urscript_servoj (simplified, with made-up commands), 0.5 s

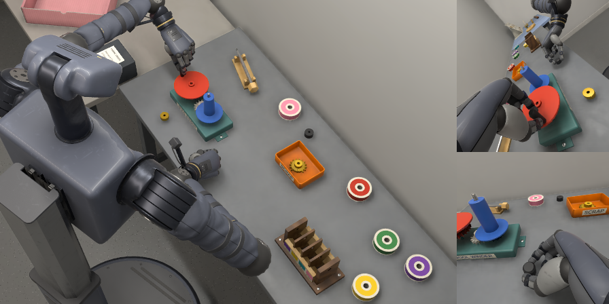R joints 21 31 -81 110 -29 -69 141, 422 -16 33, 39 58 -71, 83 -55 0, 9, tips 15 29 124, 15 60 125, 7 44 68, -10 41 60, -21 40 54. L joints 55 26 -44 44 99 -92 -99, 584 193 116, -5 -23 -97, 24 94 -24, 3, tips 16 -34 124, 16 -59 126, 7 -45 63, -10 -43 56, -22 -42 51. Torso joints 816. Base. Camera -386 -749 1732, 43 33 -84, 62 -79 0
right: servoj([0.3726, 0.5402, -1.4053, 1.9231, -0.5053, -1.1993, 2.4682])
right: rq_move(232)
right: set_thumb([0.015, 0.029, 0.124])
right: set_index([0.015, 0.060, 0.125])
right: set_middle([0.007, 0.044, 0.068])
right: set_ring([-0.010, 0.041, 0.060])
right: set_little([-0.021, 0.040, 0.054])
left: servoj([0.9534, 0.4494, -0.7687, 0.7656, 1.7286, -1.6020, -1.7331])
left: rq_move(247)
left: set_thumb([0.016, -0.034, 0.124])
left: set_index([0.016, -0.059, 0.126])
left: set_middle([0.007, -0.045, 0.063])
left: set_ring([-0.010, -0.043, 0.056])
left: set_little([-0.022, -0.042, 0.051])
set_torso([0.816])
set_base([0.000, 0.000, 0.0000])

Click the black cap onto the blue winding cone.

right: servoj([0.5532, 0.4693, -1.3234, 2.0258, -0.2578, -1.3516, 2.2921])
right: rq_move(255)
right: set_thumb([0.019, 0.054, 0.115])
right: set_index([0.021, 0.036, 0.115])
right: set_middle([0.007, 0.044, 0.063])
right: set_ring([-0.010, 0.042, 0.057])
right: set_little([-0.021, 0.041, 0.051])
left: servoj([0.9467, 0.4198, -0.7759, 0.6895, 1.7199, -1.5857, -1.7968])
left: rq_move(255)
left: set_thumb([0.019, -0.057, 0.115])
left: set_index([0.021, -0.032, 0.114])
left: set_ring([-0.011, -0.043, 0.056])
left: set_little([-0.021, -0.041, 0.052])
set_base([0.000, 0.000, -0.0004])
